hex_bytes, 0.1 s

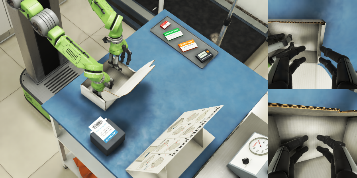R -40 1559 982, 19 95 23, 57 -30 77, 22, tips 18 -18 145, 18 20 146, -18 20 146, -18 -20 146. L 36 1479 1077, 17 96 -23, 63 7 77, 39, tips 19 28 146, 18 -27 146, -18 -27 146, -18 27 146. Base. Camera 1581, 6 84 53, 100 -7 0

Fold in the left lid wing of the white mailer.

800800800800800800B968008008008008008008008008008008008008007EA7F281A8507F0AFF800800800800800800800800800800800800800800800
